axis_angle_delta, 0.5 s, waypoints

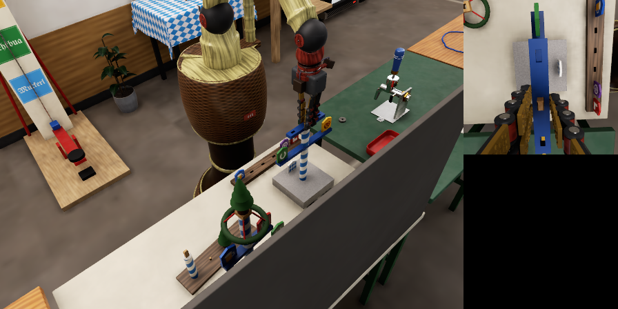R 558 -24 315, 0 0 -100, -100 -7 0, 21. Base. Camera 1168 -638 1012, -63 34 -69, 56 82 -10

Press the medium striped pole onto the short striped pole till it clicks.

position: 0.0 0.0 0.0; rotation: 0.13 0.99 -0.05 0.2; gripper: 4.2
